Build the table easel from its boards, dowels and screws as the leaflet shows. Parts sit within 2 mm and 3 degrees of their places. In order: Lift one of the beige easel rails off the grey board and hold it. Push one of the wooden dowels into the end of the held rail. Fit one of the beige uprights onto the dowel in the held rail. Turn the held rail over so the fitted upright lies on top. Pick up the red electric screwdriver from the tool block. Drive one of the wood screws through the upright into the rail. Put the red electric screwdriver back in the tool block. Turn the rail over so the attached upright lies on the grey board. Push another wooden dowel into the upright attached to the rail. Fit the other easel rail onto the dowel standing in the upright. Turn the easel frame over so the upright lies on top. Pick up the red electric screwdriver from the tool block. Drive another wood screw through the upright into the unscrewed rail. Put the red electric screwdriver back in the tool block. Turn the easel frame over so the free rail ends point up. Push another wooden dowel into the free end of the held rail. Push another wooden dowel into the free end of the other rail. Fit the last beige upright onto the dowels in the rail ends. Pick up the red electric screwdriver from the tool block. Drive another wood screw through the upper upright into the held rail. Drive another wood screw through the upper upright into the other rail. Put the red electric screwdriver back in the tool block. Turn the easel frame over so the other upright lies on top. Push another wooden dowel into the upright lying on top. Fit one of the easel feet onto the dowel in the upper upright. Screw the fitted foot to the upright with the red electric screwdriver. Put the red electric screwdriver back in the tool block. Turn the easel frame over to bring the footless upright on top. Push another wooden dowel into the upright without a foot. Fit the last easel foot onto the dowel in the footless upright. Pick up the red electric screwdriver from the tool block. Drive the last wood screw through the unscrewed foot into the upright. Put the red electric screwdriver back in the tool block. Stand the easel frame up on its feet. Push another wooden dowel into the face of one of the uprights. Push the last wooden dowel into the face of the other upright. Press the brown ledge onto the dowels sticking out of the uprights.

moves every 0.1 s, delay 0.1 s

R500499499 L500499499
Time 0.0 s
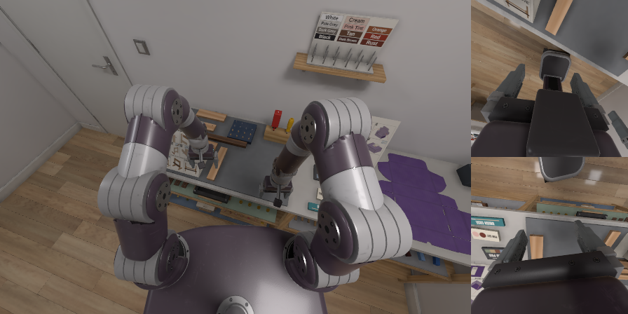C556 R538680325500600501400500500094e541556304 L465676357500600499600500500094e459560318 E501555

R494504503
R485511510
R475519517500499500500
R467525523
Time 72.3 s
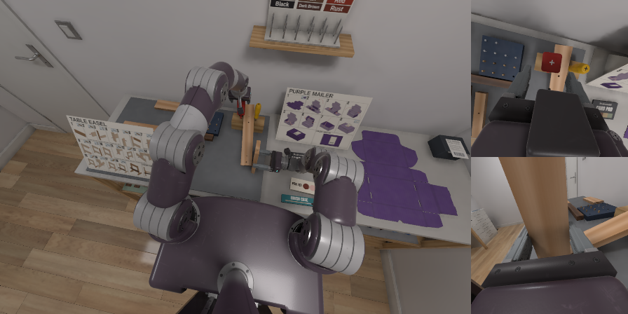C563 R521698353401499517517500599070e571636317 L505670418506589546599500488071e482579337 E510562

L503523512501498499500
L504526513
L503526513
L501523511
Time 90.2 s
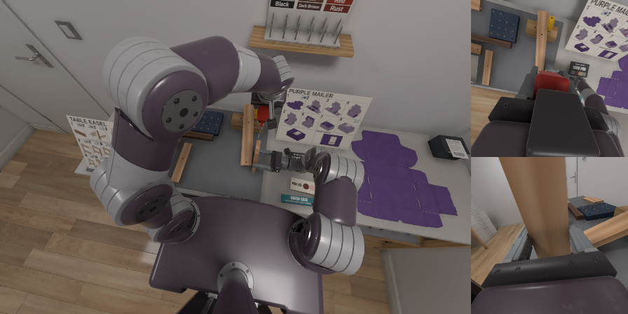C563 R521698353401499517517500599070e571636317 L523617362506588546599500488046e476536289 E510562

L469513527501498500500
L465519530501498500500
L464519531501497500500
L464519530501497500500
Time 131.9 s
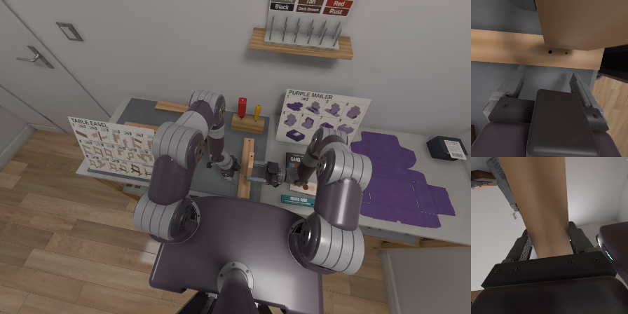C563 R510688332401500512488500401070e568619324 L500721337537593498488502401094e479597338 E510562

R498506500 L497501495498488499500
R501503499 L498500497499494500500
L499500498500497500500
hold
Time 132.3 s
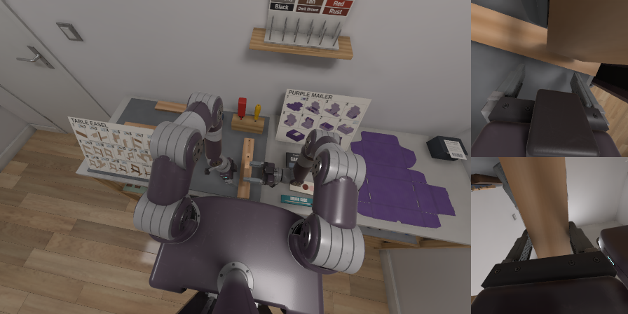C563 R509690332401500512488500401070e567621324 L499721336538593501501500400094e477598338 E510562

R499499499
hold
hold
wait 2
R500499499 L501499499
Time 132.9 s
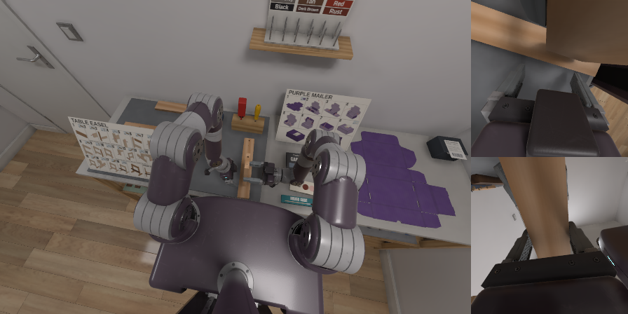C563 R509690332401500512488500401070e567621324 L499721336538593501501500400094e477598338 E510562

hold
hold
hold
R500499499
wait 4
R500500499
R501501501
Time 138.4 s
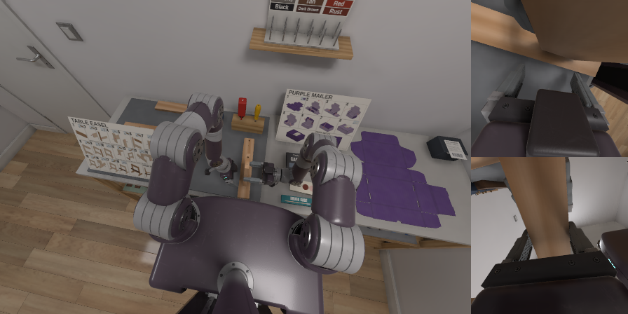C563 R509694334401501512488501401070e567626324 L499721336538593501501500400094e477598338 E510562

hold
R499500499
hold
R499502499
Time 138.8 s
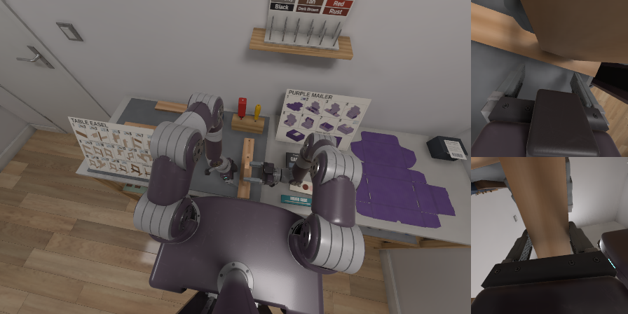C563 R509694334401500512488501401070e567626324 L499721336538593501501501400094e477598338 E510562

R499503499
R499503500
R499504500
R499504499
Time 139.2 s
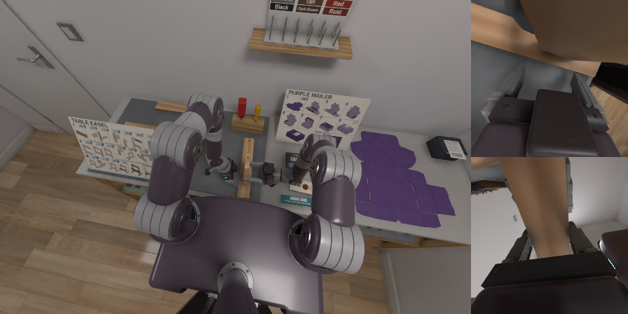C563 R509695334401500512488501401070e567627324 L499721336538593501501501400094e477598339 E510562

R499504499
R499505500
hold
hold
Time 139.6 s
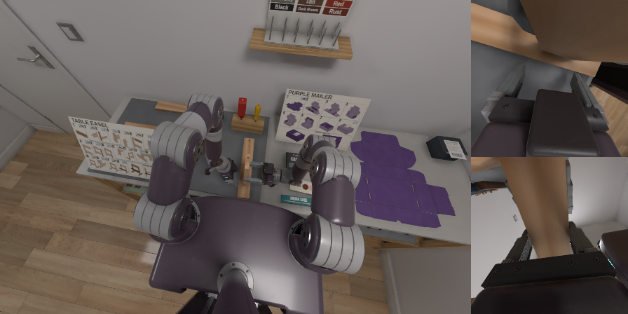C563 R509696335401500512488501401070e567627324 L499721336538593501501501400094e477598339 E510562

hold
hold
R499504499
R499505499
hold
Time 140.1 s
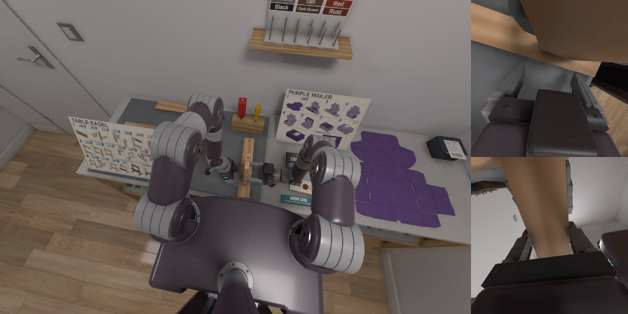C563 R509696335401500512488501401070e567628324 L499721336538593501501501400094e477598339 E510562

R499506500
hold
hold
hold
R499502499
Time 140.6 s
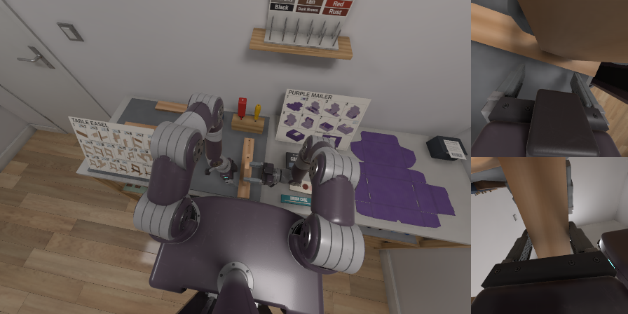C563 R509696335401499512488501401070e567628325 L499721337538593501501501400094e477598339 E510562

R499499499
R499497499
R500494499
R500492499
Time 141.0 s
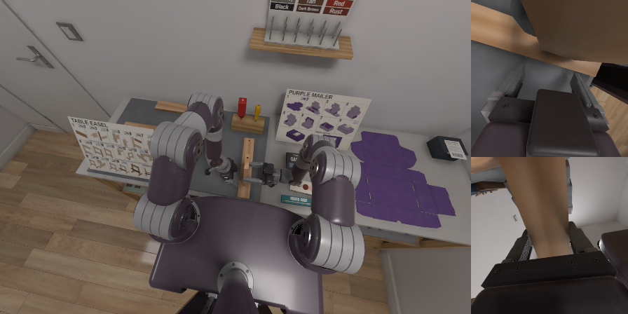C563 R509695334401501512488500401070e567626324 L499721336538593501501500400094e477598338 E510562

R500492499
R500494499
hold
hold
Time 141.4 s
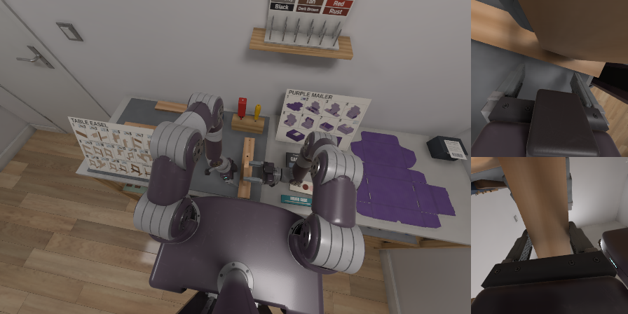C563 R509693334401501512488500401070e567624324 L499721336538593501501500400094e477598338 E510562

hold
R499498499
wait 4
L489494501
L479488502
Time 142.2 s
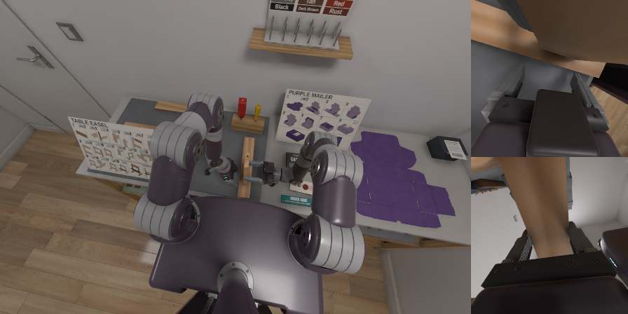C563 R509693334401501512488500401070e567624324 L499721336538593501501500400094e477598338 E510562

L476486503
R499498499 L478488503
R500492499502500500500 L485492501
R501486499506500499500 L493496500
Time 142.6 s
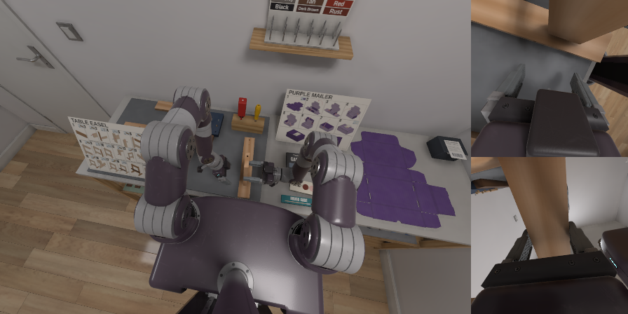C563 R509692334401501512488500401070e567623324 L489716338538592501501501400094e466592339 E510562

R501483499516500497500 L498498499
R501484500526499496500
R502486502530498495500
R502488503529499495500
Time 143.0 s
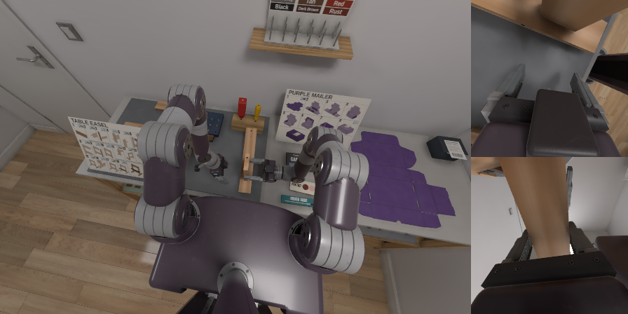C563 R510686335401502512489530405070e567615324 L488715338538593501501500400094e466591340 E510562

R502492504529499495500
R503496504530499495500
R505500505530499496500
R505503507530499495500
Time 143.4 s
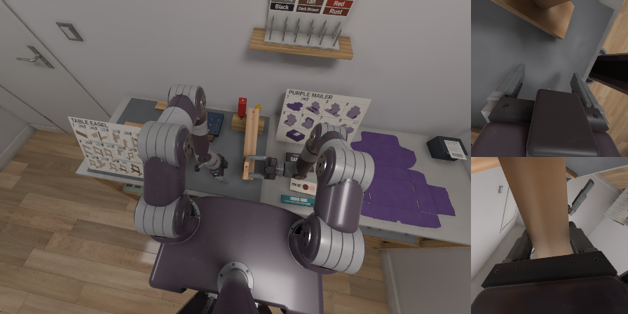C563 R511684337401504513494569428070e568614323 L488715338538593501501500400094e466591339 E510562

R505504507529499495500
R505504508530499495500
R505504508530500495500
R505504508530500495500
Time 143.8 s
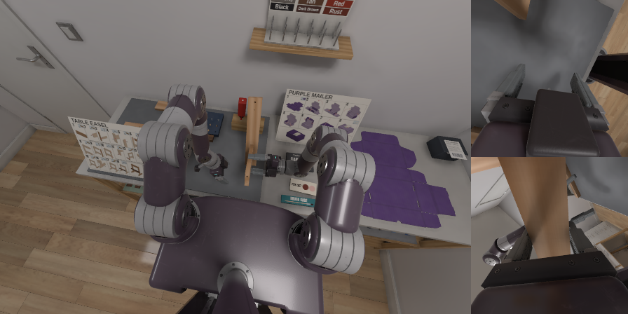C563 R513686341401505513500594467070e569616322 L488715338538593501501500400094e466591339 E510562

R506505508530500495500
R506505508530499495500
R506504509529499495500
R506504509530500496500
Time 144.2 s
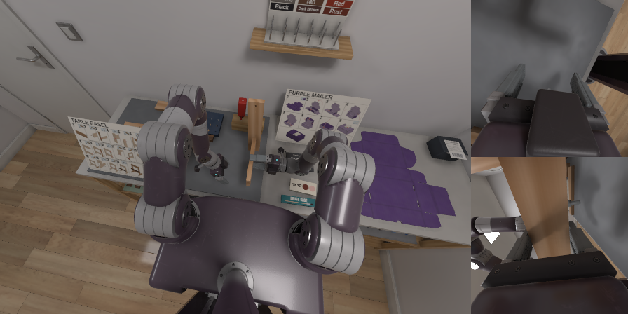C563 R516689345401506514508599513070e570619321 L488715338538593501501500400094e466591339 E510562

R505504508530500496500
R505504507530500495500
R505504507529499496500
R504503507529499496500
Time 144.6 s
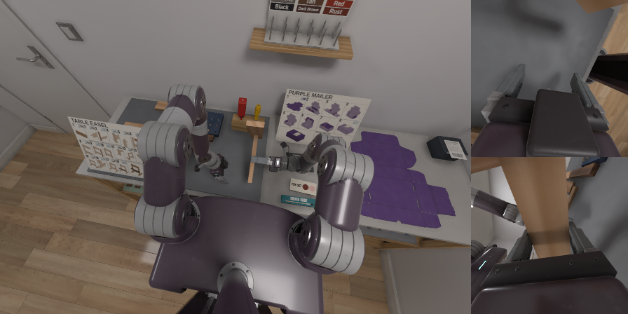C563 R518691349401505516513581557070e571624320 L488715338538593501501500400094e466591339 E510562

R504504506529500496500
R504504506529500496500
R503504504529499496500
R502504503528499496500
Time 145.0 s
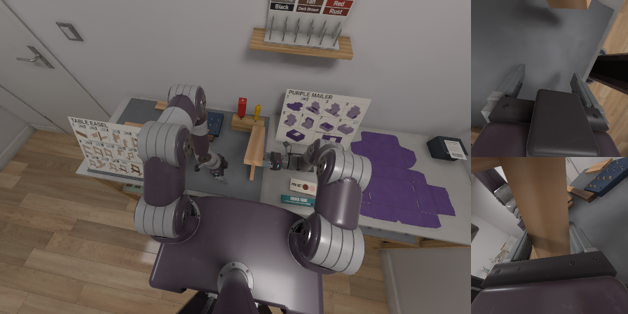C563 R520693352401503516516545588070e571628318 L488715338538593501501500400094e466591339 E510562

R501506502528500497500
R501508501526500497500
R501510500517500498500
R500510500507500499500
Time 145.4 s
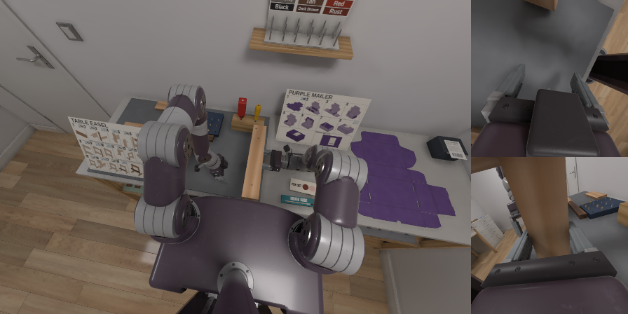C563 R521697353401502516516503599070e570635316 L488715338538593501501500400094e466591339 E510562

R500507499502500500500
R500504499
hold
R499500499
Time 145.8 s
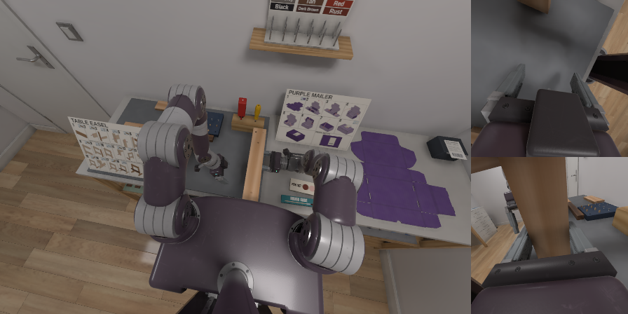C563 R521701353401501516516499599070e570638315 L488715338538593501501500400094e466591339 E510562

hold
hold
L502495509502494501500
L504490519503486502497
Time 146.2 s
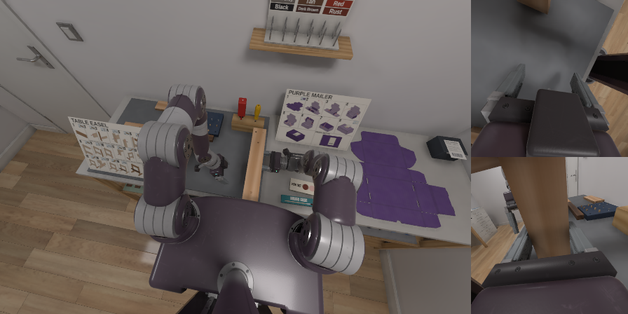C563 R521701353401501516516499599070e570638315 L488715338538593501502501400094e466591339 E510562

L506486527504480503500
L506483532506477503500
L507482534507475503500
L507482534507475502496
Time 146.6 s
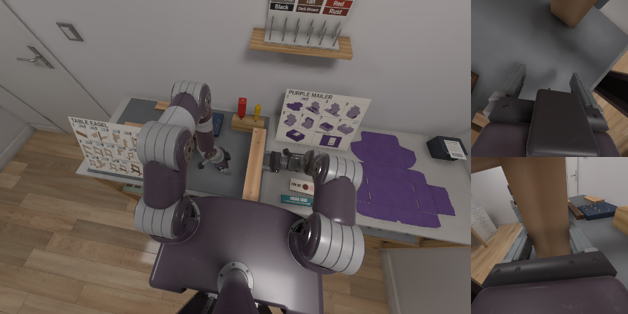C563 R521701354401501516516499599070e570639315 L491709352530593519533509406091e473584335 E510562

L507481535507475500500
L506481535506475498500
L507479536504475497500
L508478537502477496495
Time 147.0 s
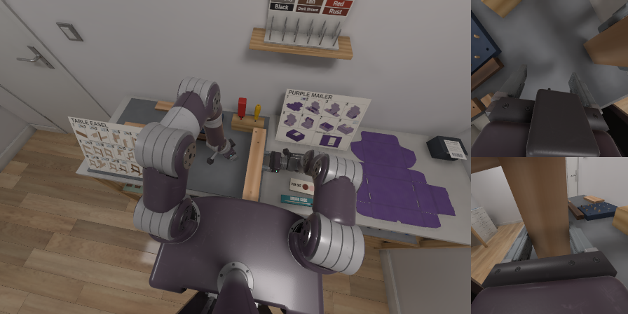C563 R521701354401501516516499599070e570638315 L494701367519591537566516427087e478579331 E510562

L509477538499478495500
L510476538496480494497
L511476538494481493500
L510475539494481493500
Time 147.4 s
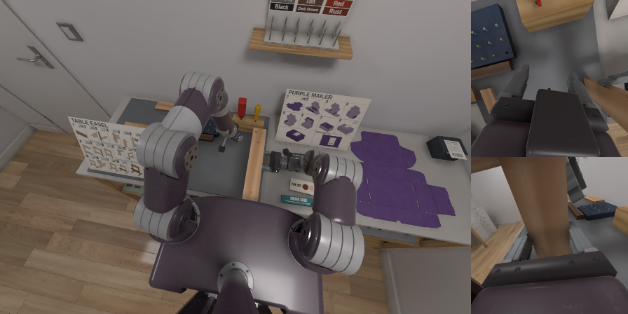C563 R521701353401501516516499599070e570638315 L498691385514591539588507452079e479575332 E510562

L510476538495482494500
L511475539496482494495
L511475539499483496500
L509476538503487499500
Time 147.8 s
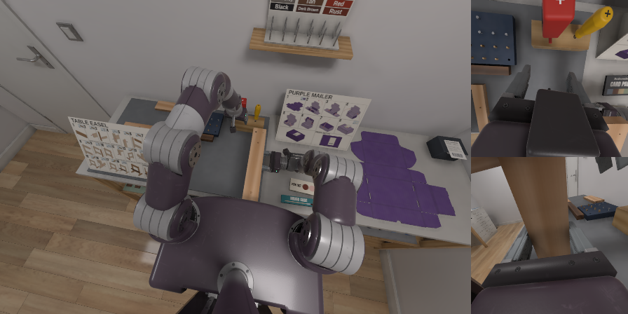C563 R521701353401501516516499599070e570638315 L503680402512593536598496479074e481577336 E510562

L507479534507492501500
L505484526509496502500
L503490515507498502500
L501494506
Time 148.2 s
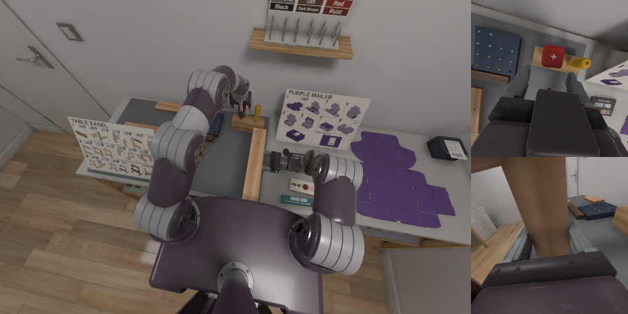C563 R521701353401501516516499599070e570638315 L507672416506589545599499490074e483580337 E510562

L499497501502500501500
L499499500
hold
hold
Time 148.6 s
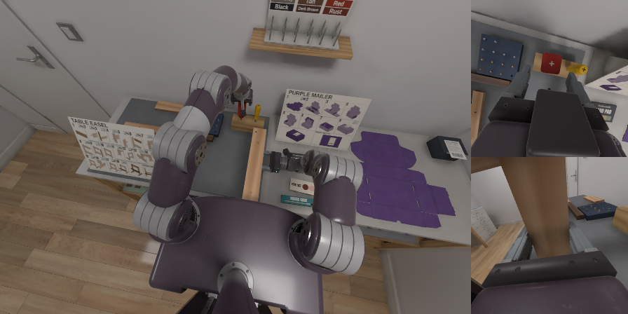C563 R521701353401501516516499599070e570638315 L507672417504588547600500490074e483580337 E510562

hold
hold
L498499498
hold
hold
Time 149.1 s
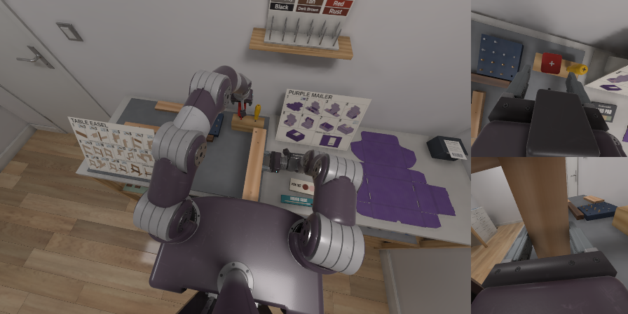C563 R521701353401501516516499599070e570638315 L507672417504588547599500490074e483580336 E510562

hold
hold
hold
hold
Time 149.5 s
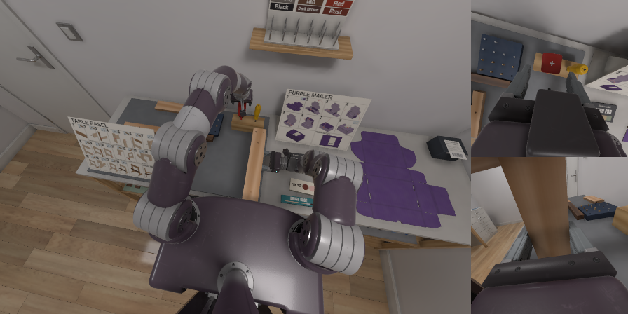C563 R521701353401501516516499599070e570638315 L507672417504588547599500490074e483580336 E510562

hold
hold
L500508503500499500500
L501517508
L501523512500498500500
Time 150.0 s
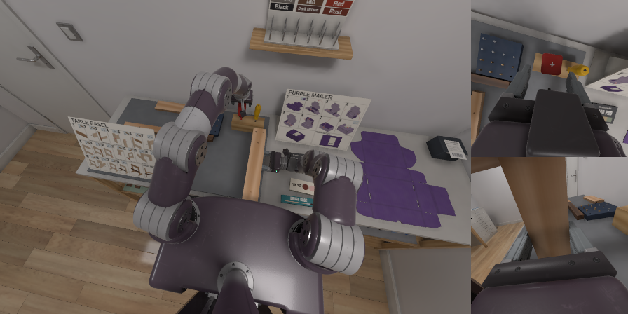C563 R521701353401501516516499599070e570638315 L507676419504588547600500491074e484584338 E510562

L501525513501498500500
L501524512
L501522512
L500517510
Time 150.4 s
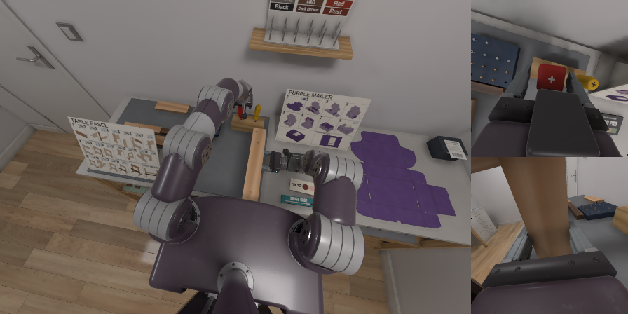C563 R521701353401501516516499599070e570638315 L508685424503588547600501493074e485595341 E510562

L499512506
L499507503
L499502502
L499500500
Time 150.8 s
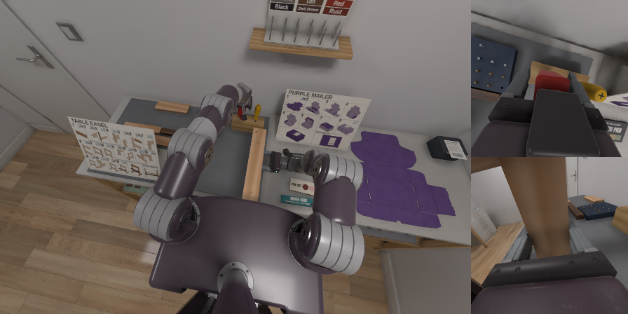C563 R521701353401501516516499599070e570638315 L508691427503588547600501493074e485604343 E510562

hold
L499499498500499500460
L499499499500499500460
L500499499500500500460
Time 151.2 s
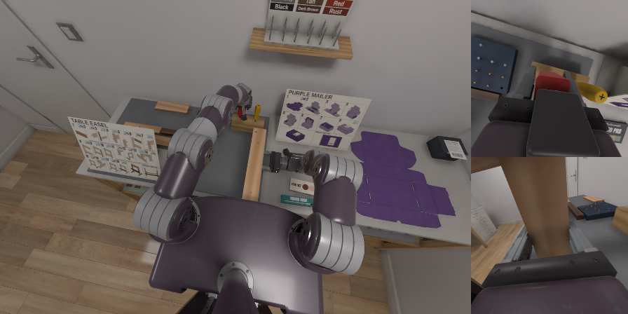C563 R521701353401501516516499599070e570638315 L508691427502588547600501494046e485604343 E510562

L500499499500500499490
L499499499500500499490
L500499499500500500490
hold
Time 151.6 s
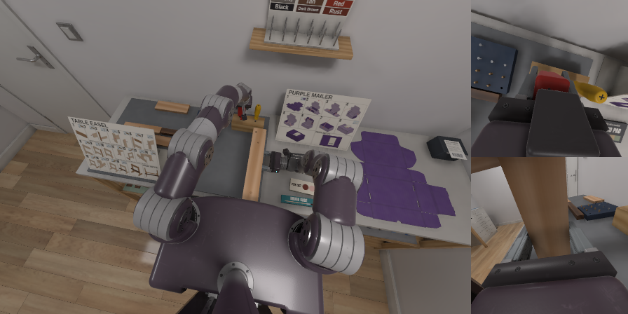C563 R521701353401501516516499599070e570638315 L508691427502588547600501493046e485605343 E510562

hold
L499499498501500499500
hold
hold
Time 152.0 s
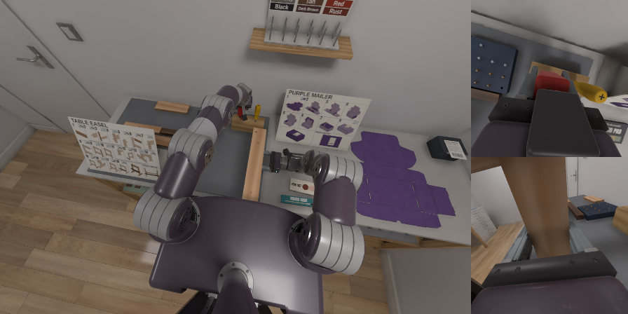C563 R521701353401501516516499599070e570638315 L508691427503588548600501493046e485604343 E510562

hold
L500488499
L499475499
L499462499
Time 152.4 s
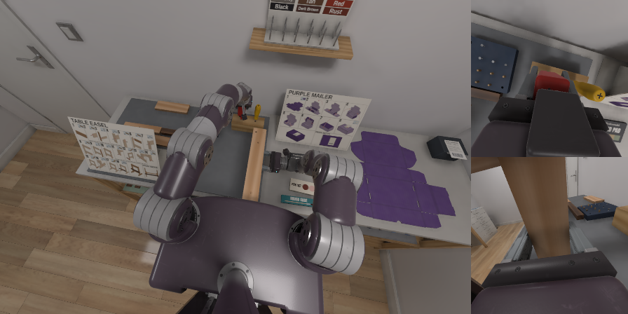C563 R521701353401501516516499599070e570638315 L508688427503588547600501493046e485603342 E510562

L499457499
L499461499
L499469499
L499481499
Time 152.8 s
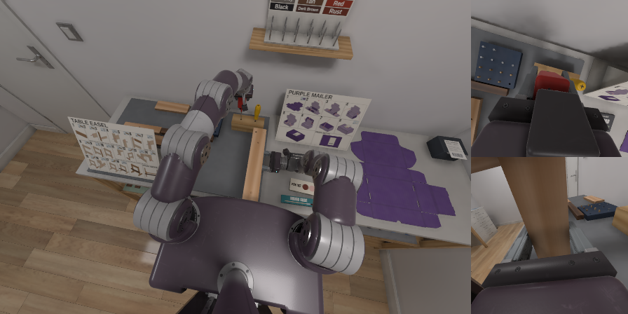C563 R521701353401501516516499599070e570638315 L507671427503588548600500493046e484588340 E510562

L499490499
hold
hold
hold
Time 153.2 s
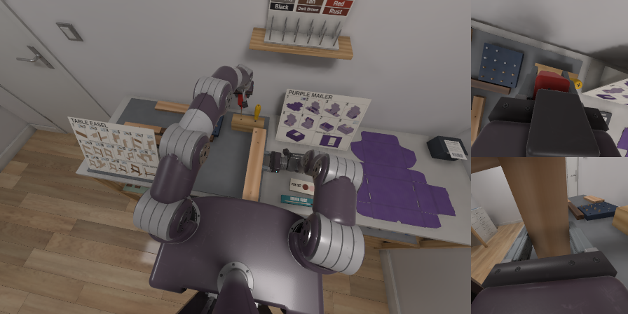C563 R521701353401501516516499599070e570638315 L507669427503588547600500493046e484587340 E510562

L494488500
L486481501500499500500
L471489502500498500500
L457500504501497500500
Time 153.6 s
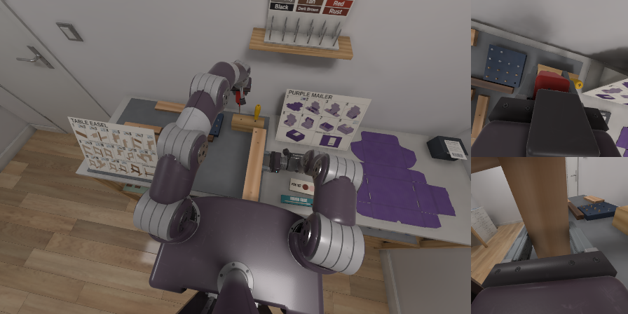C563 R521701353401501516516499599070e569638315 L501665428502588548600500495046e480583340 E510562

L450504506501496500500
L449504506501496500500
L450504506501497500500
L450504506501496500500
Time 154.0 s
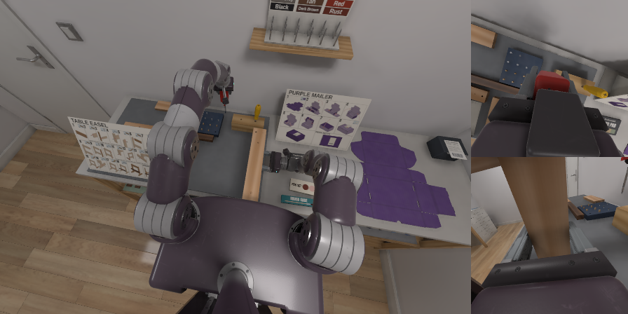C563 R521701353401501516516499599070e570638315 L479667431500587549600500500046e469582342 E510562

L450504506501496500500
L451504505501497500500
L451504506501496500500
L451505506502496501500
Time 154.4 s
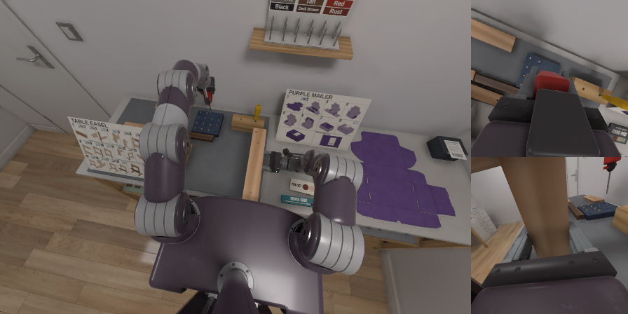C563 R521701353401501516516499599070e570638315 L457670434498587550600499506046e458585344 E510562

L456508505502497501500
L464510504501497500500
L479513501
L494514499
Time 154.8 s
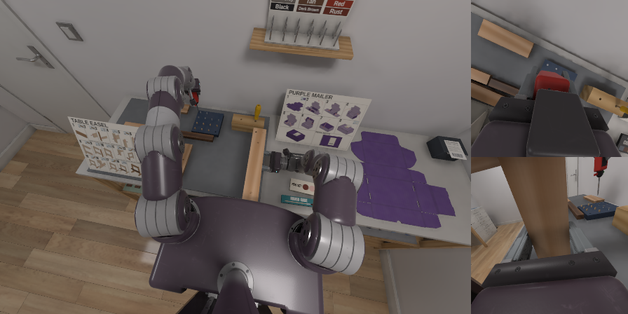C563 R521701353401502516516499599070e570638315 L442675436496586551600499510046e450592345 E510562

L501509499
L502503499
hold
hold
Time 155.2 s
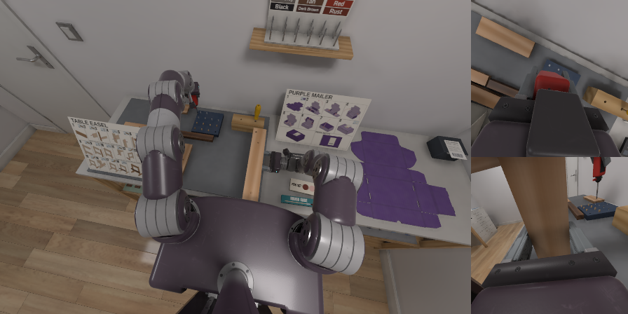C563 R521701353401501516516499599070e570638315 L441679437495586551600500510046e450594346 E510562

hold
hold
hold
L502497498
hold
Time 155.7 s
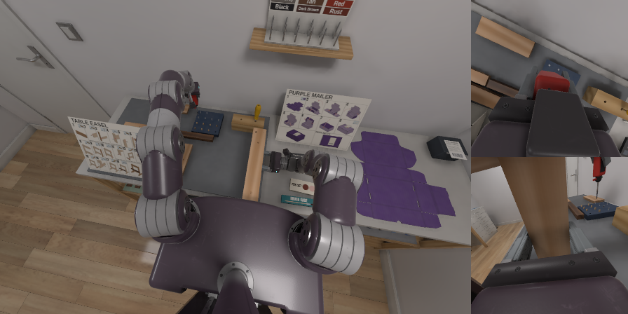C563 R521701353401501516516499599070e570638315 L442679437495586551600500510046e450594346 E510562

hold
hold
hold
hold
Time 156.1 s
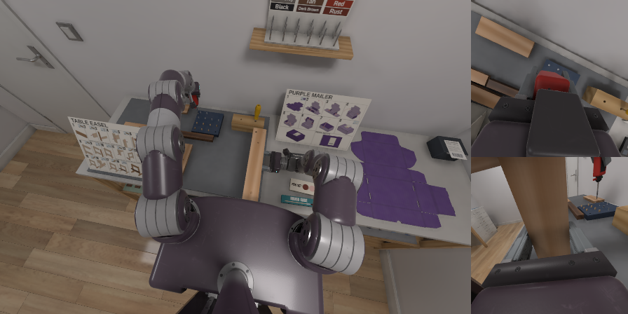C563 R521701353401501516516499599070e570638315 L442678436495586551600500510046e450594346 E510562

hold
hold
hold
hold
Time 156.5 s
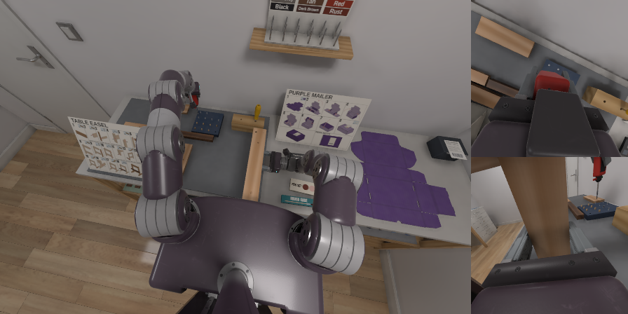C563 R521701353401501516516499599070e570638315 L442678436495586551600500510046e450594346 E510562

L500500498
L499502498
L499503498
L499503499
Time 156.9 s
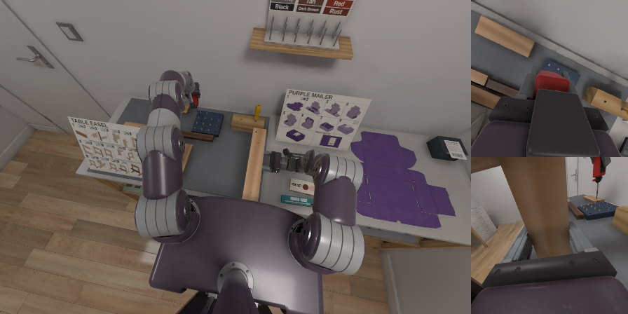C563 R521701353401501516516499599070e570638315 L442680436495586551600500510046e450595346 E510562

L499503499
L499502498500500501500
hold
L500499498
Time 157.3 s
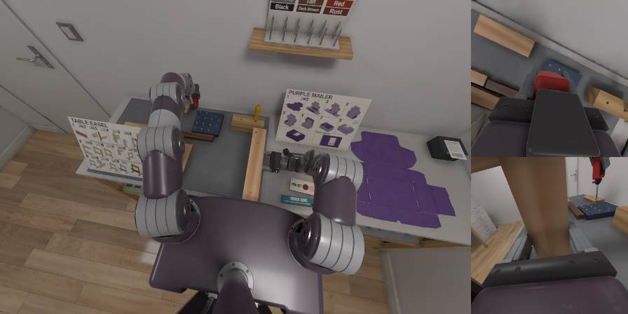C563 R521701353401501516516499599070e570638315 L441682436495586551600500510046e450596346 E510562

hold
hold
hold
hold
